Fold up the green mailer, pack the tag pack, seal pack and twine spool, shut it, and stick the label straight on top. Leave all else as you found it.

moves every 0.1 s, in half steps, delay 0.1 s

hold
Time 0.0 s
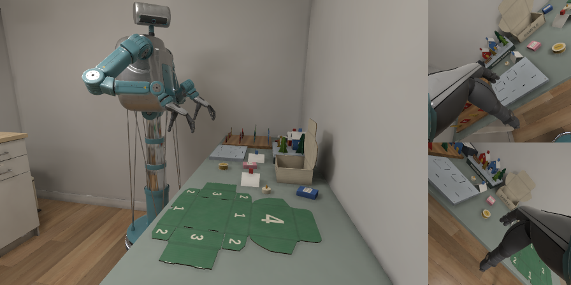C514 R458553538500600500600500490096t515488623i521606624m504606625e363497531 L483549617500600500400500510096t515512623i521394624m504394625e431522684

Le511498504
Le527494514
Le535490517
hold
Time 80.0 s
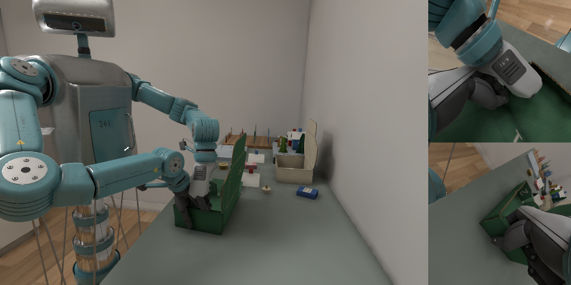C514 R482599407520596478526517595006t515538624i521559625m505558624e420544344 L494586406521591535524460588000t514464624i521456622m505459619e470524477

hold
Lt499495499
Lt499496499i502490504
hold
Rt502507498
Rt501503499i500497499m500499500 L501522516
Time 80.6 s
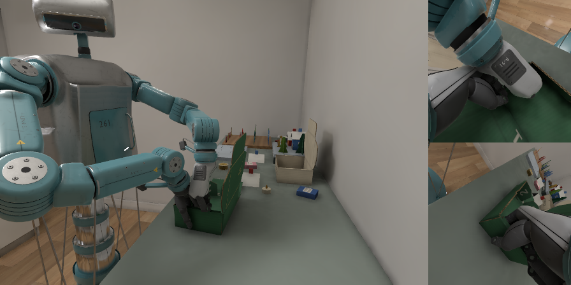C514 R482599407520595478526517595006t516538624i521559625m505558625e420544344 L494586406521591535524460588000t514464624i521456621m505458619e470524477

Rt500499500i500501500m500501500 L497508517
R502496500t500499500 L497506517i502491503m499491505
R502492498t500498500i500502500m500502500 L496506513t499498499
R502492498t500498500i500502500m500503500 L495478509i501497501e511478506
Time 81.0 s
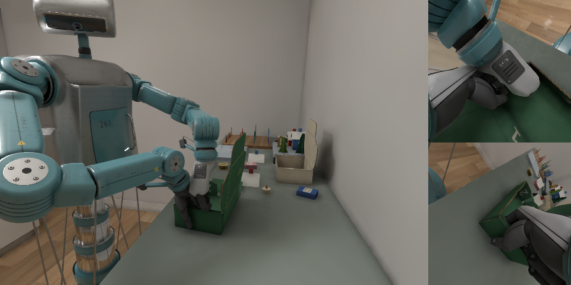C514 R482599407520595477526517595009t516536624i521560626m505559625e420544344 L493585408521591537524459588000t514461623i522449624m504452623e471524478

Rt500495500i500505500m500505500 L497440509t499498499i500502500m500497502e518456513
R503498495511502502500t500494500 L499428535494502503500t500502500i499498501m500495501e533464558
R503500495521504507500i500502500 L504444574485502506500t500514502i500486502m500487501
R503502495526506508500 L510466604481502509500t500524501i501476501m500483500
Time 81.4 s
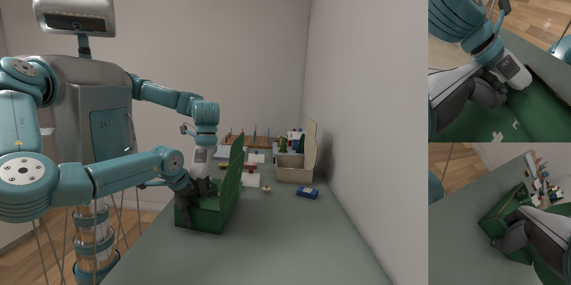C514 R482598407519596481527513595018t515531624i521565626m505564625e419543343 L493574413519592535525461589000t513461623i522447625m504447625e476518483

R501498496526508508500 L517476611479500509500t501522501i499482500m500480500
R499464496518506509500t500499500 L521484610481500509500i499486499m500486500
R502420498510502511500m499500501 L523488610481502509500t501505500m500491500
R510396513506500511500 L525494609481502509500i499497500e482508618
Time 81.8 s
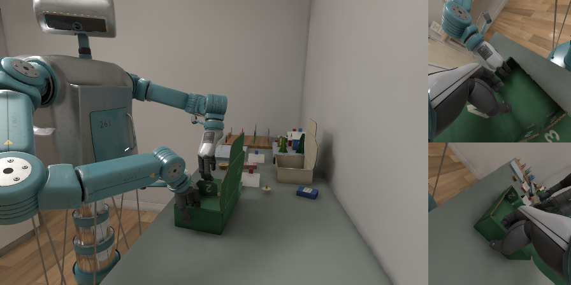C514 R483592407513599496531500595020t515529624i521565626m505565625e416543340 L497569436513597521527476593044t514484624i522425626m504426625e480521512

R515400528504500510500 L527498609481500509500
R524452549501500508500 L529502609481500511500t501499500
R532520564501500508500 L529508607481500511500
R529574556501500506500 L529516607481502509500
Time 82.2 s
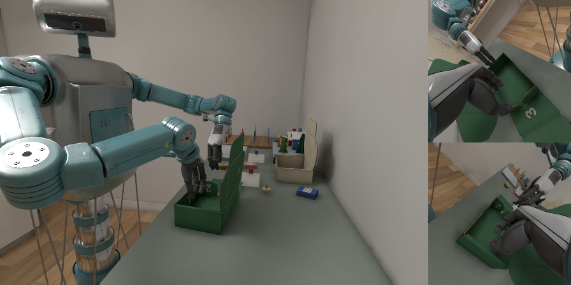C514 R486578414506600498531500595020t515529624i521564626m504565626e425537343 L503569458507600507529492595046t515484624i521423626m504423625e475523536

R520598535503500506500 L529526605481502509500t500499500
R509594517503500506500 L525540597481500509500
R503576506503500506500 L524556587481500509500
R502558502 L521576568481502509500e480528511
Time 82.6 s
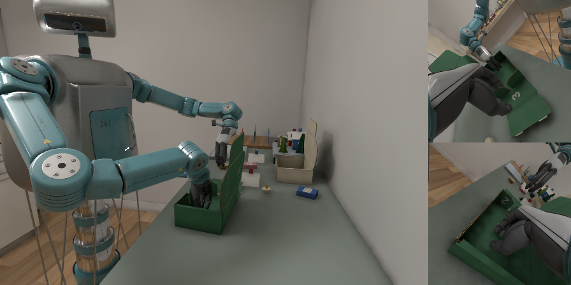C514 R490596421501600500530500595020t515529624i521564626m504565626e429545353 L508575479500600492529508595045t515483624i521423626m504423625e467526551

R500544500 L515592546481502507500e488536490
R500528498498500500500 L508586525481502507500e494540477
Ri500501500 L506568509483500509500
Rt499502500 L504542501489500506500
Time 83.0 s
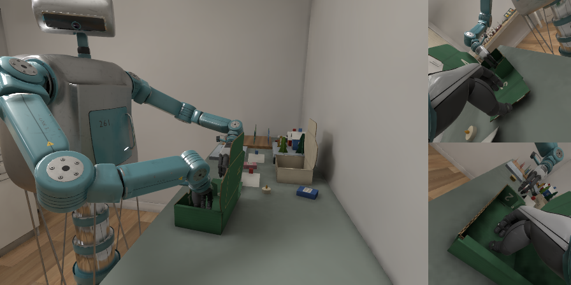C514 R490600422500600500531500595021t516527624i521564625m504564625e429547356 L510592488493597477530524593045t515483624i521423626m504423625e463534550

Rt498503500m501501500 L504518499
hold
Rm501502500
Rt498503500i499502500 L504500499
Rm500501500
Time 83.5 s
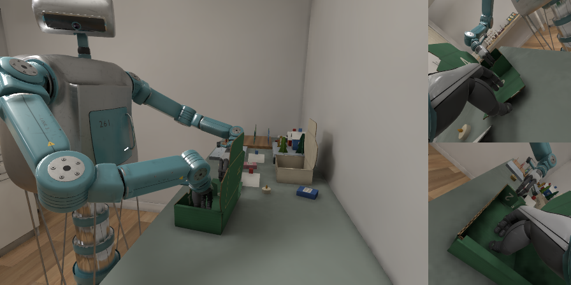C514 R490600422500600500531500595022t516527624i521564625m505565625e429547356 L510596488492596474529527592045t515483624i521423626m504423625e463537547

Ri499500500m499499500
Rt499506499i500497500m499498500
Rt500509498i500494499m500497499
hold
Rt500509498i500495499
Rt499506499i500499500
